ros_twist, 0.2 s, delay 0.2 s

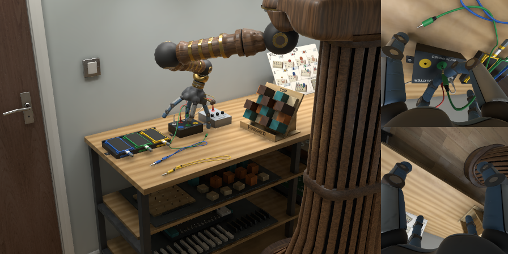R 411 -496 283, 0 0 -100, 0 100 0, 195, tips 0 -110 179, 109 0 179, 0 109 179, -109 0 179. L 640 393 66, 2 31 -95, -97 23 5, 5, tips 0 12 161, 116 0 177, 2 -13 162, -116 0 177. Base. Camera -1331 1165 938, 85 -34 -39, -38 -93 -1

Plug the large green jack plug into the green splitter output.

right_twist: {linear: {x: 0.000, y: 0.000, z: 0.000}, angular: {x: 0.00, y: 0.00, z: 0.00}}
right_gripper: {position: 0.195}
right_thumb: {thumb_x: 0.000, thumb_y: 0.000, thumb_z: 0.000}
right_index: {index_x: 0.000, index_y: 0.000, index_z: 0.000}
right_middle: {middle_x: 0.000, middle_y: 0.000, middle_z: 0.000}
right_ring: {ring_x: 0.000, ring_y: 0.000, ring_z: 0.000}
left_twist: {linear: {x: -0.003, y: 0.002, z: -0.002}, angular: {x: 0.01, y: -0.04, z: 0.00}}
left_gripper: {position: 0.000}
left_thumb: {thumb_x: 0.000, thumb_y: 0.000, thumb_z: 0.000}
left_index: {index_x: 0.000, index_y: 0.000, index_z: 0.000}
left_middle: {middle_x: 0.000, middle_y: 0.000, middle_z: 0.000}
left_ring: {ring_x: 0.000, ring_y: 0.000, ring_z: 0.000}
cmd_vel: {linear: {x: 0.000, y: 0.000}, angular: {z: 0.00}}
